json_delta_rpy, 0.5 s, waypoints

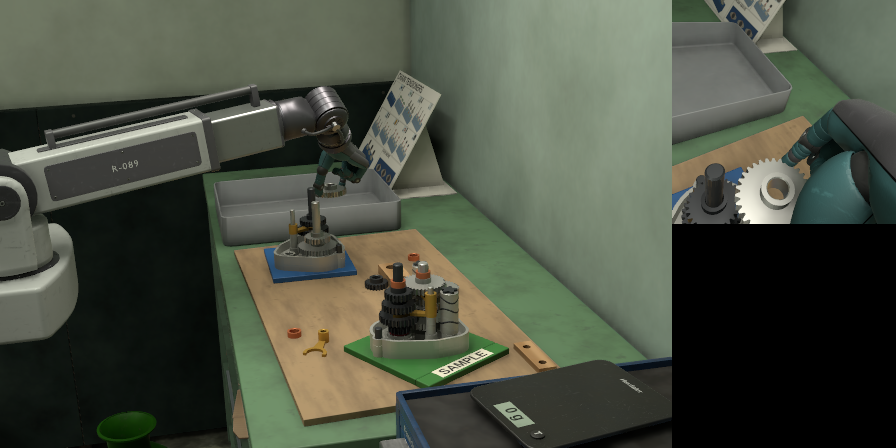R 651 247 177, -25 28 -93, 80 59 -4, 29, tips 16 12 122, 15 79 123, 7 32 70, -8 29 64, -17 31 56. Base. Camera 305 -1556 695, 18 93 -31, 98 -20 -4

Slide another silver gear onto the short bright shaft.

{"arm": {"position": {"x": -35.4, "y": -15.0, "z": -12.3}, "rotation": {"roll": 0.3, "pitch": 1.0, "yaw": -0.1}, "grip": 0.14, "thumb": {"thumb_x": 0.8, "thumb_y": 19.3, "thumb_z": -3.3}, "index": {"index_x": 2.3, "index_y": -22.9, "index_z": -3.0}, "middle": {"middle_x": 0.0, "middle_y": 0.1, "middle_z": 0.0}, "ring": {"ring_x": -0.3, "ring_y": 0.3, "ring_z": -1.5}, "little": {"little_x": 0.6, "little_y": 0.0, "little_z": 0.8}}, "base": {"forward": 0.1, "left": -0.1, "turn_left": 0.0}}
